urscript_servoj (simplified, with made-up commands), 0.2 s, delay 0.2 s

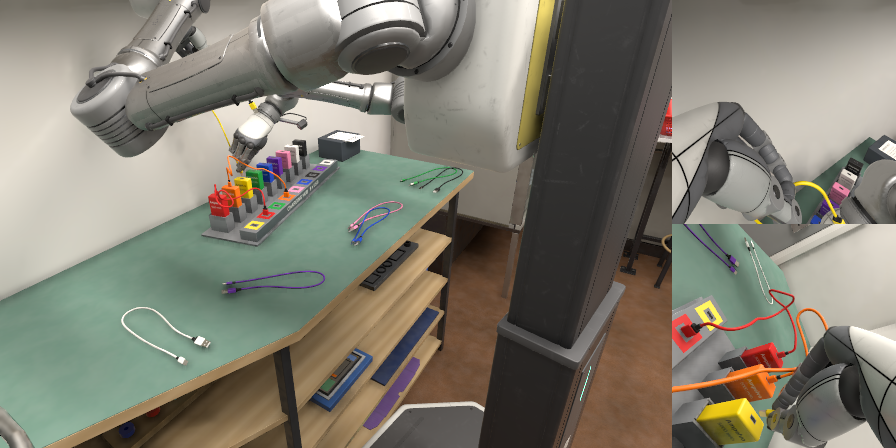R joints 49 18 -36 75 80 -64 -85, 717 41 961, 40 32 -86, -42 90 14, 0, tips 17 43 134, 18 58 136, 7 48 68, -11 46 60. L joints 59 40 -35 99 67 -68 56, 732 59 1217, -14 -56 -82, -97 23 1, 0, tips 19 -45 122, 20 -56 124, 7 -48 68, -11 -46 60. Torso joints 849. Base. Camera -247 642 1373, 63 -62 -48, -72 -69 -4
right: servoj([0.8568, 0.3075, -0.6295, 1.3009, 1.3963, -1.1176, -1.4918])
right: rq_move(255)
right: set_thumb([0.017, 0.043, 0.134])
right: set_index([0.018, 0.058, 0.136])
right: set_middle([0.007, 0.048, 0.068])
right: set_ring([-0.011, 0.046, 0.060])
left: servoj([1.0349, 0.6948, -0.6131, 1.7261, 1.1666, -1.1872, 0.9802])
left: rq_move(255)
left: set_thumb([0.019, -0.045, 0.122])
left: set_index([0.020, -0.056, 0.124])
left: set_middle([0.007, -0.048, 0.068])
left: set_ring([-0.011, -0.046, 0.060])
set_torso([0.849])
set_base([0.000, 0.000, 0.0000])

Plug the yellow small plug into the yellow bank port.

right: servoj([0.8509, 0.3086, -0.6443, 1.3177, 1.3572, -1.1066, -1.4370])
right: set_thumb([0.022, 0.080, 0.114])
right: set_index([0.026, 0.021, 0.113])
right: set_ring([-0.011, 0.046, 0.061])
left: servoj([1.0287, 0.6952, -0.6137, 1.7316, 1.1631, -1.1846, 0.9818])
left: set_thumb([0.023, -0.074, 0.105])
left: set_index([0.026, -0.030, 0.102])
set_base([0.000, 0.000, 0.0004])
